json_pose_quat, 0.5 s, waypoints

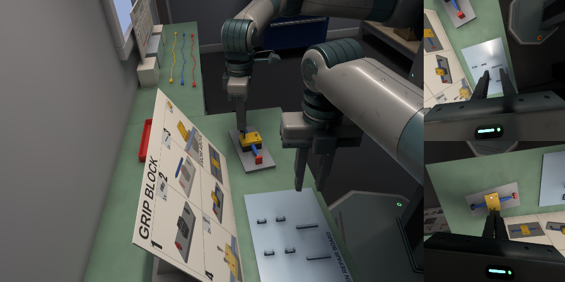R 600 121 103, 0 0 -100, -1 100 0, 3. L 427 361 142, 1 0 -100, -99 -15 0, 30. Base. Camera 498 778 597, 22 -74 -64, -97 -21 -9
{"right": {"position": [0.600, 0.121, 0.103], "rotation": [0.000, 0.007, -1.000, -0.002], "gripper": 0.003}, "left": {"position": [0.427, 0.361, 0.142], "rotation": [0.001, -0.758, 0.653, -0.002], "gripper": 0.030}, "base": [0.000, 0.000, 0.000]}

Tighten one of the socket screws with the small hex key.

{"right": {"position": [0.599, 0.118, 0.099], "rotation": [0.002, -0.202, -0.979, 0.002], "gripper": 0.000}}
